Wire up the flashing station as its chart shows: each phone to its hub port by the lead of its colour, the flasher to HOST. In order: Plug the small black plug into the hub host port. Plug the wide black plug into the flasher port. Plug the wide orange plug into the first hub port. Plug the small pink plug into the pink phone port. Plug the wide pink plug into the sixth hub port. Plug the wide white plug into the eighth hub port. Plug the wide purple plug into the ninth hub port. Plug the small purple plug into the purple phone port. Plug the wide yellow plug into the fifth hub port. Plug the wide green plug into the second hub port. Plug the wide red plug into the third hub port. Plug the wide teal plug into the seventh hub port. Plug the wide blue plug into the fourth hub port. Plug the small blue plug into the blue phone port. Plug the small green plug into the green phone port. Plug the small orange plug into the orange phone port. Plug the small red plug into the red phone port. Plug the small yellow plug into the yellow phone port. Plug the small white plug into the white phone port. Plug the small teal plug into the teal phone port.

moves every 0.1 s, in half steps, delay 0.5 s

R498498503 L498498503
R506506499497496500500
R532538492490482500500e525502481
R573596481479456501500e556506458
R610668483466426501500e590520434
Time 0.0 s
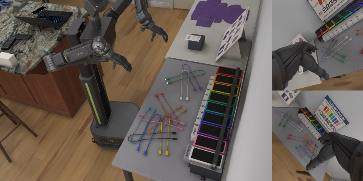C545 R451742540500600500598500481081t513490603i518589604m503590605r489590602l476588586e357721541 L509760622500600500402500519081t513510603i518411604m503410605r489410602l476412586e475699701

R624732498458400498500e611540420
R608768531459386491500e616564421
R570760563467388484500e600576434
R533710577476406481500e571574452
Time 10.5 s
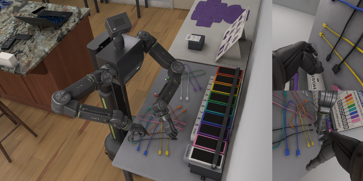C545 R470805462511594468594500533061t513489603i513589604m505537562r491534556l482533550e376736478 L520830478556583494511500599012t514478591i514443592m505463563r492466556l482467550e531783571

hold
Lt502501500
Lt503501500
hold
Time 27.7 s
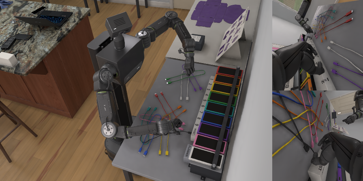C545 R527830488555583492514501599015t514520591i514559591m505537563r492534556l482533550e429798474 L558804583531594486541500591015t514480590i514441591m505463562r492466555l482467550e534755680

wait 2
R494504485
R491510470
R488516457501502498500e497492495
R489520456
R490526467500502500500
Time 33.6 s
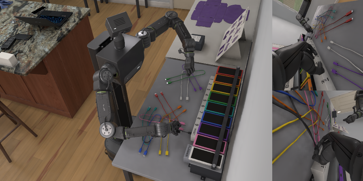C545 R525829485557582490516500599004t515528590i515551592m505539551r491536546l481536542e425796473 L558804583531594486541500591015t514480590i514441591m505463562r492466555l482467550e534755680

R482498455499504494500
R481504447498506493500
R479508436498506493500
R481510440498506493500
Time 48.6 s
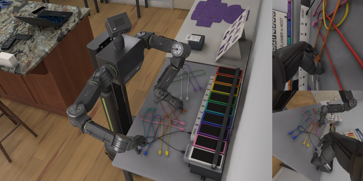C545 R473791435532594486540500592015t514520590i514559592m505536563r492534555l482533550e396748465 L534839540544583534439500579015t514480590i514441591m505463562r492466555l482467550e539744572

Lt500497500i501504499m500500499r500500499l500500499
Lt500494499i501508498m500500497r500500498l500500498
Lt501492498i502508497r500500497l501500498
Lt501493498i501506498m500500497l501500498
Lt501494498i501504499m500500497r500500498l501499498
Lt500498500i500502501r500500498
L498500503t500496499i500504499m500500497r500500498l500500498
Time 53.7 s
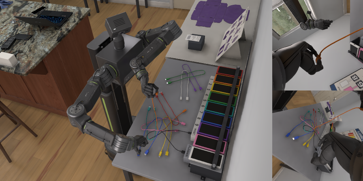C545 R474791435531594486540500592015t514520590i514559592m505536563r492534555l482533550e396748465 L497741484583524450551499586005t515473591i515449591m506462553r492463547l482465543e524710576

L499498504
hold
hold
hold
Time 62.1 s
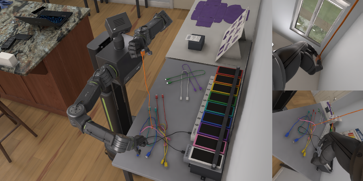C545 R474791435531594486540500592015t514520590i514559592m505536563r492534555l482533550e396748465 L488663467549466420586500552005t514473591i515449591m506462553r492463547l482465543e513697582

L548486571500478500500
L555486582502476501500
L560486588502476501500
L561490591502480501500
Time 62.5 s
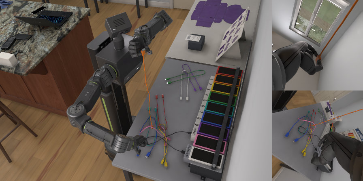C545 R474791435531594486540500592015t514520590i514559592m505536563r492534555l482533550e396748465 L489663469551466421584500554005t514473591i515449591m506462553r492463547l482465543e514695585

L561492591503484502500
L561494591503488502500e526490587
L562498592505492504500e526496589
L561500591505494504500e525502591
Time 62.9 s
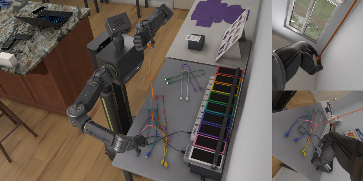C545 R474791435532594486540500592015t514520590i514559592m505536563r492534555l482533550e396748465 L498661481560466427577500564005t514473591i515449591m506462553r492463547l482465543e518691596

L556500587t504476484e523508584
L552500579502496504500e518508578
L542500563502496504500e513508561
L529500548
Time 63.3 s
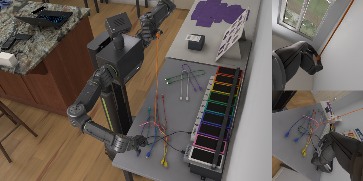C545 R474791435532594486540500592015t514520590i514559592m505536563r492534555l482533550e396748465 L508660495566467433571500570004t515473591i515449591m506462553r492463547l482465543e523690611

L516500528
Lt503477485i505521483
L504498508t503482489i504517487m500499499r499500499l500500499
L501498506t502486493i503514491r499500498
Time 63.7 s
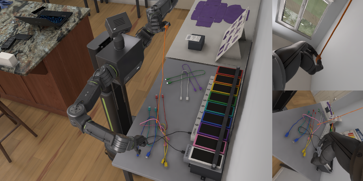C545 R474791435532594486540500592015t514520590i514559592m505536563r492534555l482533550e396748465 L518660509568469434570500572004t515473591i515449591m506462553r492463547l482465543e527691625

Lt501489495i502511493r500500499
hold
hold
hold
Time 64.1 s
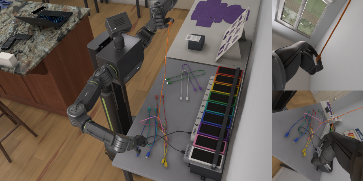C545 R473791435531594486540500592015t514520590i514559592m505536563r492534555l482533550e396748465 L521660513569470434569500572005t515473591i515449591m506462553r492463547l482465543e527692628

hold
hold
hold
hold
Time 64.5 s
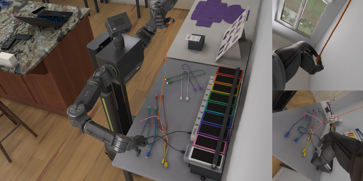C545 R474791435531594486540500592015t514520590i514559592m505536563r492534555l482533550e396748465 L521660513569471434569500572006t516474591i515450591m506461552r492463546l482465542e527692628

hold
hold
hold
hold
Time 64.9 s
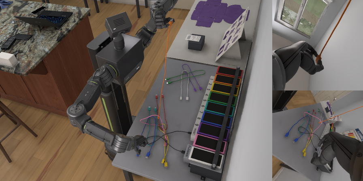C545 R474791435531594486540500592015t514520590i514559592m505536563r492534555l482533550e396748465 L521660513569471434569500572006t516474591i515450591m506461552r492463546l482465542e527692628

hold
L504500514
L512502527502500501500
L522502543
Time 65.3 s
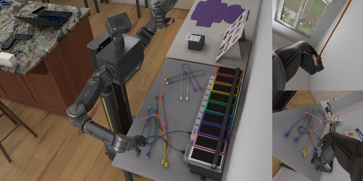C545 R474791435531594486540500592015t514520590i514559592m505536563r492534555l482533550e396748465 L521660513569471434569500572006t516474591i515450591m506461552r492463546l482465542e527692628

L531504558e516520548
L542504573503500502500e528536558
L550508588t500487493i503512492m500501501r500500501l500500501e536548567
L561508604503500505500t500484491i503514490e535556581
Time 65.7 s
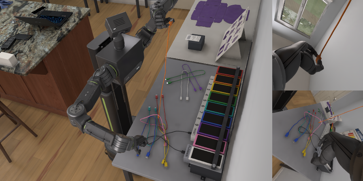C545 R473791435531594486540500592015t514520590i514559592m505536563r492534555l482533550e396748465 L521660514569471434569500572006t516474591i515450591m506461552r492463546l482465542e528692629

L567510616t501482490i504516489e533568587
L572512625505500504500t501479488i504518487e527574592
L572512628t502477486i505520485
L574512629503498502500t502475483i505521482
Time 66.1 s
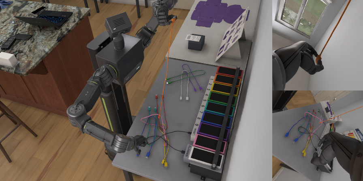C545 R473791435532594486540500592015t514520590i514559592m505536563r492534555l482533550e396748465 L526661523569472434569500572006t516474591i515450591m506461552r492463546l482465542e531697639

L574512629
L573514631
L573514631500498500500
L571514632500496500500e492580562
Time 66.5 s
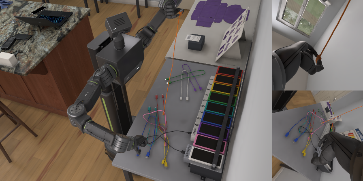C545 R474791435531594486540500592015t514520590i514559592m505536563r492534555l482533550e396748465 L538663542570475433569500572005t515474591i515449591m506462553r492463547l481465543e536709654

L571514632498496499500e484570556
L570512631498496499500
L570514631498496499500
L570514631498496499500
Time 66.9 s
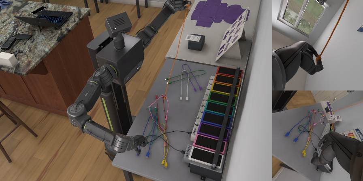C545 R474791435531594486540500592015t514520590i514559592m505536563r492534555l482533550e396748465 L550666563571476433569500573005t515473591i516449591m506462553r492463547l481465543e538724667

L570514631500496497500
L568514630498496496500
L566514626
L561512617497496498500
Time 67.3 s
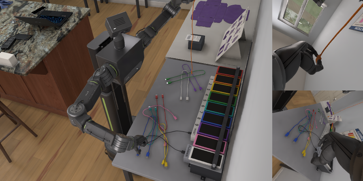C545 R474790435531594486540500592015t514520590i514559592m505536563r492534555l482533550e396748465 L562668585572475435567500574005t515473591i516449591m506462553r492463547l481465543e535736676

L555510604
L546508587498496499500
L537508572
L528506555
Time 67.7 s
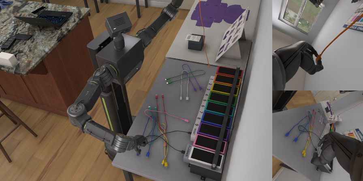C545 R474790435531594486540500592015t514520590i514559592m505536563r492534555l482533550e396748465 L574671606572473437566500575005t515473591i516449591m506462553r492463547l481465543e532744681

L519504540t502477484i504521484
L510502526498498499500t501481488i503517488m500499499r500500499l500500499
Lt500486491i502514491r499500498l500499499
Lt500489494i502511493
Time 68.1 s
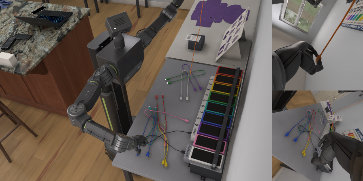C545 R474790435531594486540500592015t514520590i514559592m505536563r492534555l482533550e396748465 L583673623573471438565500576005t515473591i516449591m506462553r492463547l481465543e531745682

Lt500489494r499500500
Lr500500501l501500501
hold
hold
